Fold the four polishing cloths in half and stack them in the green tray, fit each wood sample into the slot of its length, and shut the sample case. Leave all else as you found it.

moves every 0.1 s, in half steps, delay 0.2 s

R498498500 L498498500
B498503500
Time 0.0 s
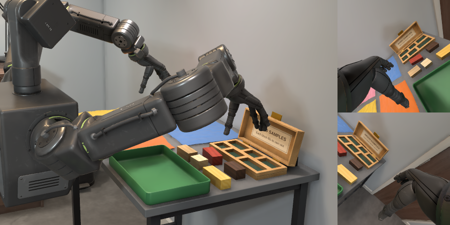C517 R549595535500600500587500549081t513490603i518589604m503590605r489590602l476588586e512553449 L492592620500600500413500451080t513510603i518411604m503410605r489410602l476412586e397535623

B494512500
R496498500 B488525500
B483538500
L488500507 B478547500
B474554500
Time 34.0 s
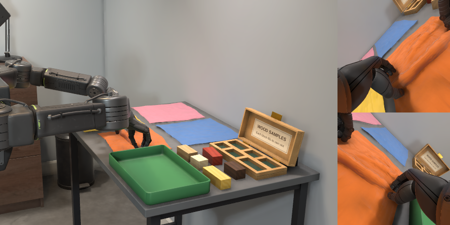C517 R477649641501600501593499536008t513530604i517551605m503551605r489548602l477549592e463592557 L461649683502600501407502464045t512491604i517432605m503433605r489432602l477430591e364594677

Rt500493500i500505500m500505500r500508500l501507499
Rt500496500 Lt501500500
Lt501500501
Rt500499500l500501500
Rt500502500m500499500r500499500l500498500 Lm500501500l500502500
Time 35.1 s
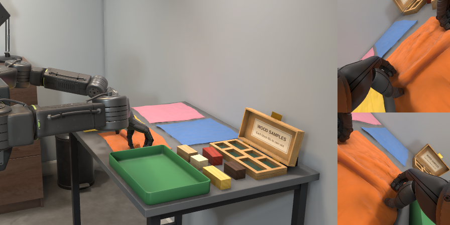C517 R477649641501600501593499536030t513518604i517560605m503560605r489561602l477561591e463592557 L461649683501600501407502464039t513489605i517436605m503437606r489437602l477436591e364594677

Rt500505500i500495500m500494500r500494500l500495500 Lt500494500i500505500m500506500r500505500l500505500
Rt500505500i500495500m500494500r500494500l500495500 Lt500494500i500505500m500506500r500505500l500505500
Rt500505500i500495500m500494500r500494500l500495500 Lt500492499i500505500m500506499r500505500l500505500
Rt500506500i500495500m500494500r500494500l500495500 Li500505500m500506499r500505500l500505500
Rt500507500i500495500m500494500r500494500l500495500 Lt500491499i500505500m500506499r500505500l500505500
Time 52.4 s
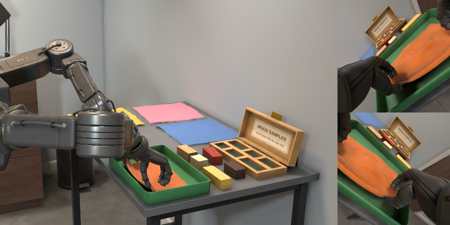C517 R493643557502600501590497543025t513520605i518558605m503558605r490558602l477560592e468578473 L473643598503600501410503457025t512480604i518442605m503442606r489442602l477440592e410572646

R486468495 L486468495e492476500
R490466497 L488466497500500502500e492470496
R492464498 L492464498e490462493
R494466498 L492466498e490462491
R494470500 L494470498e493464490
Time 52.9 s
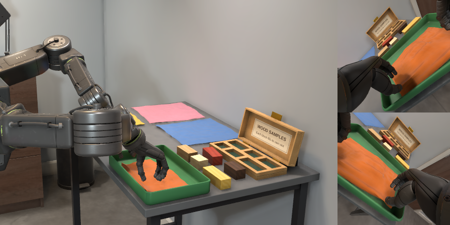C517 R490637556500600499590501543025t513520605i518558605m503558605r490558602l477560592e467576471 L471638597501600500410501457025t512480604i518442605m503442606r489442602l477440592e409568647

R494476500 L494476500e492472494
R496482500 L496482500
R496488500
L498492500
hold
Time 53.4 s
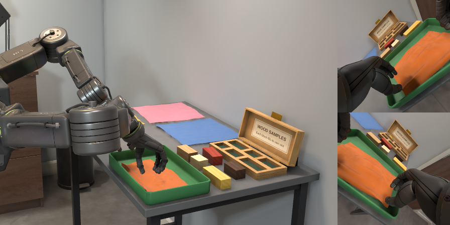C517 R490632555499600499590501543025t513520605i518558605m503558605r490558602l477560592e466575470 L470632597500600500410500457025t512480604i518442605m503442606r489442602l477440592e407561645

hold
hold
hold
B500506500
B500515500
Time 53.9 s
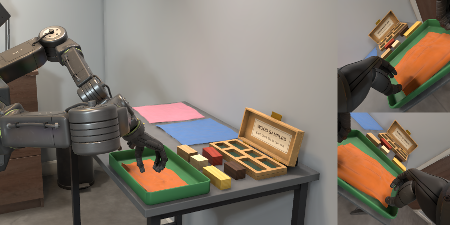C517 R490631555499600499590501543025t513520605i518558605m503558605r490558602l477560592e466575470 L470631596500600500410500457025t512480604i518442605m503442606r489442602l477440592e407561645

B501527500
B501538500
B502549500
B502556499
B502562499
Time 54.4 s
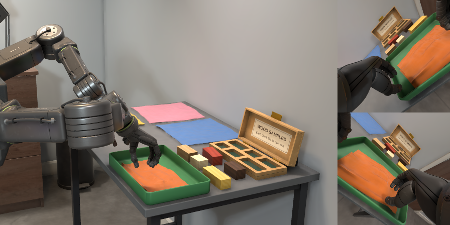C517 R484632566499600499590501543025t513520605i518558605m503558605r490558602l477560592e461574479 L464632607500600500410500457025t512480604i518442605m503442606r489442602l477440592e402561654

L498500500 B502567499
B502570500
B502570500
B502568500
B502565499
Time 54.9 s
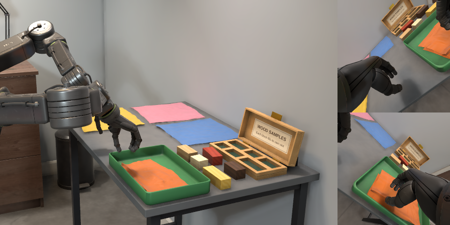C517 R470631592499600499590501543025t513520605i518558605m503558605r490558602l477560592e446575508 L450632634500600500410500457025t512480604i518442605m503442606r489442602l477440592e387561682

B501560499
B501553500
B501544500
B501534500
B501523500
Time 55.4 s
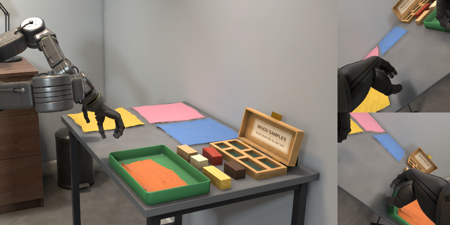C517 R453631624500600499590501543025t513520605i518558605m503558605r490558602l477560592e430575536 L434632665500600500410500457025t512480604i518442605m503442606r489442602l477440592e372561711

B501511500
hold
hold
hold
hold
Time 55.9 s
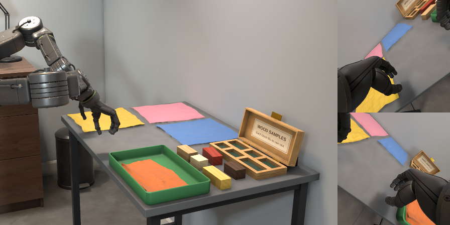C517 R450631631499600499590501543025t513520605i518558605m503558605r490558602l477560592e426575545 L430632672500600500410500457025t512480604i518442605m503442606r489442602l477440592e368561720

hold
R495498510t500496500i500504500m500504500r500505500l500504500 L495500510t500504500i500496501m500496500r500496500l500496500
R497500518t500491500i500510500m500510500r500510500l500508500 L497500518t500509500i500490501m500491500r500490500l500491500
R496500532t500486500i500515500m500515500r500514500l500515500 L496500532t500515500i500485500m500486500r500488500l500485499
R496500548t500483500i500517500m500517500r500516500l501514499 L494500548t500518500i500483500m500484500r500486501l500485498
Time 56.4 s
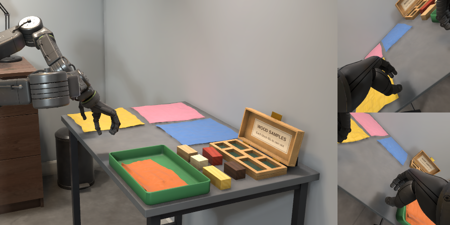C517 R450631631499600499590501543029t513519605i518560605m503560605r490560602l477562592e426575545 L430632672500600500410500457029t512481605i518440605m503440606r489440602l477438592e368561720

R495500564t500481500i500518500m500518500r500517500l501513497 L493500564t500519500i500482500m500482500r500483500l500485496
R494502576t500482498i500516499m500518500r500518500l501510496 L492502576t500518499i500484499m500482500r500483500l500488495
R492502582500498498500t500488498 L492502584i500490498m500487499l500491495e456504548
R492502586i500505499r500507499l499507497 L492502588500498498500r500492499
R492502586l499505497 L492502588
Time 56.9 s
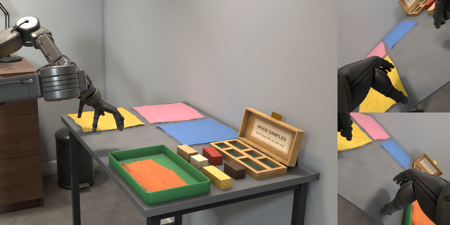C517 R450632641499600499590501543080t513494604i518586605m503586606r490586603l477582589e430572555 L430632682500600500410500457080t512508604i518414605m503414606r489416603l477416588e363562727

R494502586 L490502588
R494502586 L492502588
R494502588502498498500e511492591 L492502588
R494502588 L492502588
R492502586 L492502588500498500500e454506530
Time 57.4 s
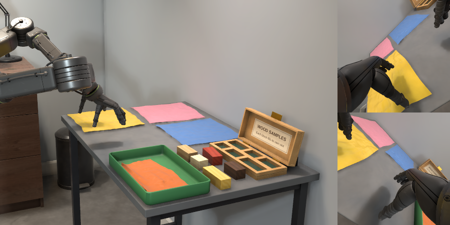C517 R449633657500600499590501543081t513490603i518589604m503590605r490590602l477585587e435570572 L429633699501600500410501457080t512511603i518414605m503410605r489410602l477415587e354563736

R494502586 L492502586
R494502586 L492502586
R494500586 L492502586
R494502586502498498500 L492502586
R494502586 L492502588502498498500
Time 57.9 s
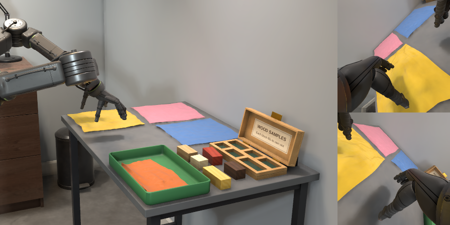C517 R448633674500600499590500544081t513490603i518589604m503590605r490590602l477586587e436570589 L427633716501600500410500456080t512511603i518414605m503410605r489410602l477415587e344565742

R494502584 L492504586e467514518
R494506582 L492506584e471512515
R494514578 L492512580e475512513
R494526574 L494524574
R493536566 L495536566
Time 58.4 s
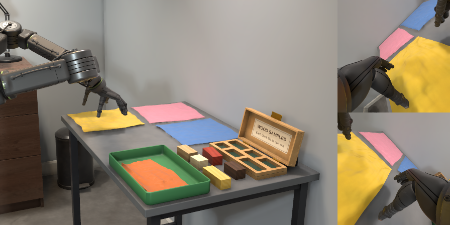C517 R448634689501600499589499545081t513490603i518589604m503590605r490590602l477586587e434571605 L426634731501600500410501455080t512511603i518414605m503410605r489410602l477415587e337568747

R495544556 L495544556
R496544544 L496546546
R496538532 L496538534
R497530522 L497528524
R497518512 L497516514
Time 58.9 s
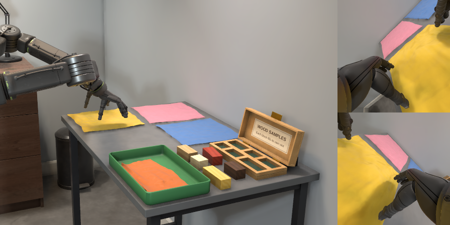C517 R447641703501600500589499545081t513490603i518589604m503590605r490590602l477587586e431577618 L426642745501600500411501455080t512511603i518414605m503410605r489410602l477415587e334572749

L498508506
hold
hold
hold
hold
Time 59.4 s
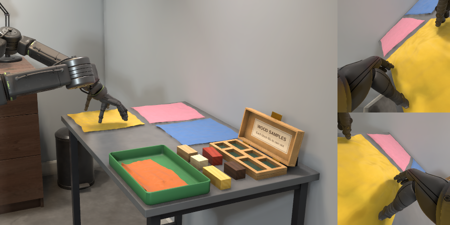C517 R447645705501600500589499545081t513490603i518589604m503590605r490590602l477587586e430580621 L425645747502600500411502455080t512511603i518414605m503410605r489410602l477415587e334575749

hold
R500498496 L500498494
R502498494 L502498492
hold
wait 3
R498500498
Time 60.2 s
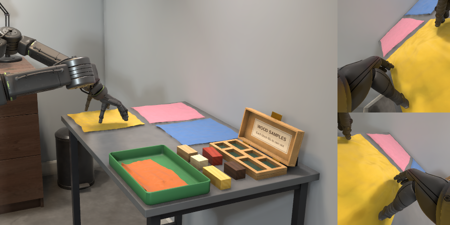C517 R447645705501600500589499545081t513490603i518589604m503590605r490590602l477587586e430580621 L426645747502600500411502455080t512511603i518414605m503410605r489410602l477415587e334575749

R498504496 L498502496
R498508496 L498506496
R498510494 L498510496
R498512496502500500500 L500512496
R498512496 L500512496
R498514496 L500512494
R498514494 L500512494
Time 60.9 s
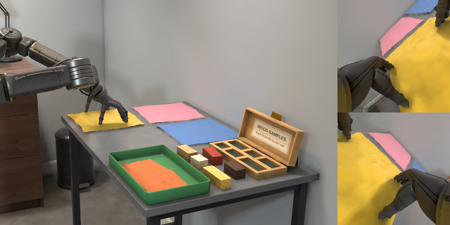C517 R447646705501600500589499545081t513490603i518589604m503590605r490590602l477587586e430581620 L426646746502600500411502455080t512511603i518414605m503410605r489410602l477415587e334575749

R498514494 L500514496
R498514494 L500514496
R500512494 L498512496
R500508496
R500498498 L498498498
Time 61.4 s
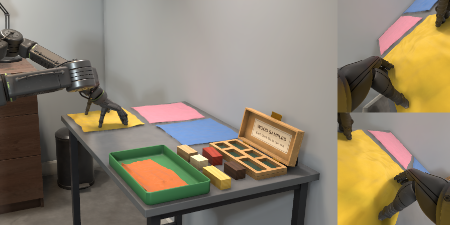C517 R447649704501600501589499545081t513490603i518589604m503590605r490590602l477587586e430582620 L426649746502600500411502455080t512511603i518414605m503410605r489410602l477415587e335577749

R500498498m500499500 L500498498t501500500m501501501
hold
hold
hold
Lm501501500
hold
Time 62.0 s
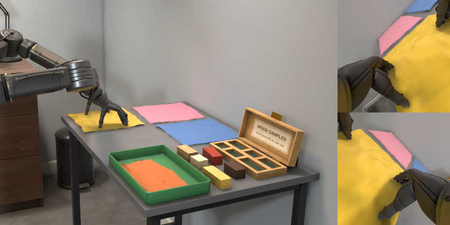C517 R447649704501600501589499545081t513489603i518589604m503590605r490590602l477587586e430582620 L426649746502600500411502455080t513511603i517414605m503410605r489410602l477415587e335577749

hold
hold
R500502496 L498502496
hold
R500504498
R500504498
hold
L500502498
hold
Rm500500501
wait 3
Rt499508502i500498501m500498500r500497500l500498501 Lt501494502i500501500m500504500r500503500l500502501
Rt500510502i500495501m500495500r500495500l500496502 Lt500491501i500504500m500506500r500506500l500504502
Rr500495500l500496502 Li500503500l500504502
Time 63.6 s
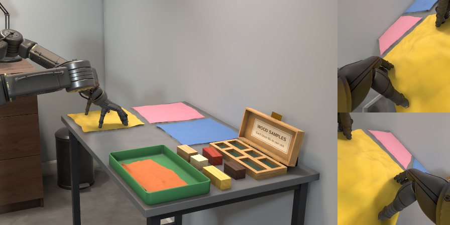C517 R447649704502600501589498545081t513489603i518589604m503589605r490590602l477587586e430583620 L426649746502600500411502455080t512510603i518413605m503410605r489410602l477414587e335577749

Rt500505501i500495500r500495500l500495502 Lm500506500r500506500l500505502
R500504498i500495500m500494500r500495500l500495502 Lt501493501m500506500r500506500l500505502
Ri500495500r500495500l500494502 Lt500493501i500499499r500506500l499505502
Ri500495500r500495500l499495501 Lt500493501i500495499m500506501r500506500l499505501
Ri500494500m500494501r500495500l499496500 Lm500506500r500506500l499504500
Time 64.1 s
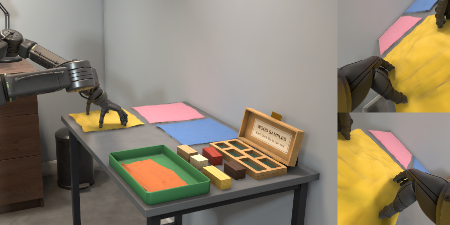C517 R447649704501600501589499545081t513491603i518583605m503588605r490583602l477579590e430583620 L426649746502600500411502455074t512504604i517418606m503415605r489418602l478422590e335577749

Ri500494500m500493501r500495500l499499499 Lr500506500l500503500
Ri500494500r500495500l499501499 Lt501494500m500505500r500506500l500500499
Ri500494500r500495500l499502498 Lm500506500r500505500l500498498
Ri500494500r500495500 Lt501499500r500505500l499497498
Ri500494500r500495500 Lr500505500l499497498
